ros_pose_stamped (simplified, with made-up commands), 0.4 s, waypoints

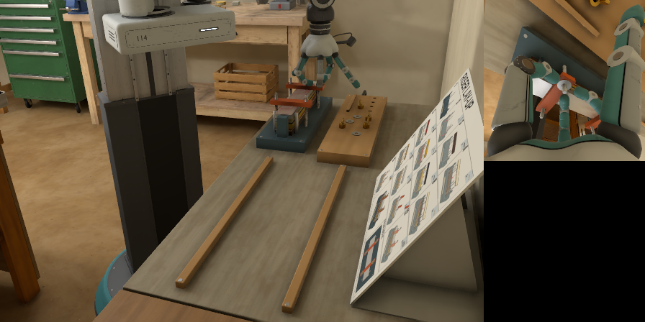R 251 433 73, 0 0 -100, 41 -91 1, 33, tips 0 -25 132, 106 -34 136, 15 20 133, -14 20 133, -109 -35 133. Camera 1382 -328 491, -82 37 -44, 43 90 -5
pose: {position: {x: 0.2512, y: 0.4331, z: 0.0730}, orientation: {x: 0.978, y: 0.209, z: 0.002, w: 0.002}}
gripper: {position: 0.0335}
thumb: {thumb_x: 0.0000, thumb_y: -0.0247, thumb_z: 0.1325}
index: {index_x: 0.1056, index_y: -0.0341, index_z: 0.1357}
middle: {middle_x: 0.0146, middle_y: 0.0200, middle_z: 0.1327}
ring: {ring_x: -0.0144, ring_y: 0.0201, ring_z: 0.1327}
little: {little_x: -0.1091, little_y: -0.0355, little_z: 0.1326}

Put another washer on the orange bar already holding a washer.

pose: {position: {x: 0.2938, y: 0.4511, z: 0.0881}, orientation: {x: 0.976, y: 0.218, z: 0.002, w: 0.002}}
gripper: {position: 0.0337}
thumb: {thumb_x: 0.0000, thumb_y: -0.0253, thumb_z: 0.1326}
index: {index_x: 0.1126, index_y: -0.0363, index_z: 0.1291}
middle: {middle_x: 0.0147, middle_y: 0.0202, middle_z: 0.1327}
ring: {ring_x: -0.0145, ring_y: 0.0204, ring_z: 0.1327}
little: {little_x: -0.1138, little_y: -0.0367, little_z: 0.1280}
